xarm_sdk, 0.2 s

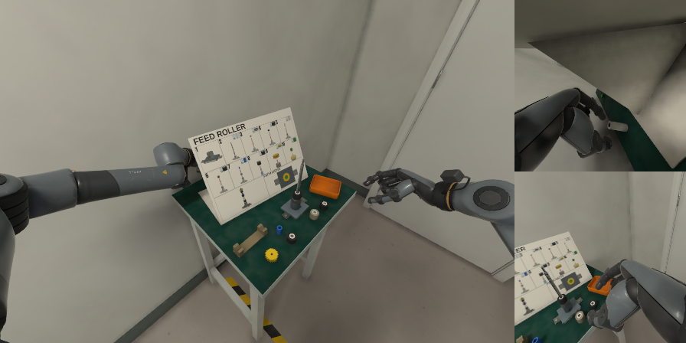R 563 -247 185, 11 74 -66, 99 -15 0, 24, tips 17 18 123, 26 75 125, 6 44 75, -13 41 66. L 744 284 74, 50 19 -85, -61 77 -19, 17, tips 17 -23 124, 26 -70 125, 6 -44 75, -13 -40 67. Base. Head 7 39. Camera 135 11 572, 77 10 -63, 13 -99 0
right.set_servo_cartesian([563.4, -246.9, 185.0, 179.7, -48.4, 81.9])
right.set_gripper_position(216)
right.move_thumb(17.0, 18.3, 123.5)
right.move_index(26.0, 74.5, 124.7)
right.move_middle(5.6, 43.8, 74.5)
right.move_ring(-13.1, 40.6, 66.5)
left.set_servo_cartesian([743.6, 283.8, 73.5, -167.7, 29.8, -135.4])
left.set_gripper_position(153)
left.move_thumb(16.9, -23.1, 123.7)
left.move_index(25.6, -69.9, 125.2)
left.move_middle(5.6, -43.9, 75.0)
left.move_ring(-13.1, -40.2, 67.0)
base.move(0.0, 0.0, 0.0)
head.move(7.4, 39.0)

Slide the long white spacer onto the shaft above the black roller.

right.set_servo_cartesian([563.3, -247.0, 185.4, 179.7, -48.5, 81.9])
right.move_thumb(17.1, 18.2, 123.5)
right.move_index(26.0, 74.6, 124.7)
right.move_middle(5.6, 44.2, 74.4)
right.move_ring(-13.3, 40.6, 66.6)
left.set_servo_cartesian([745.9, 283.3, 72.5, -166.8, 30.9, -134.7])
left.set_gripper_position(150)
left.move_thumb(16.9, -23.3, 123.6)
left.move_index(25.4, -69.8, 125.2)
left.move_middle(5.6, -43.8, 75.0)
left.move_ring(-13.1, -40.2, 67.1)
base.move(-0.2, 0.0, 0.0)
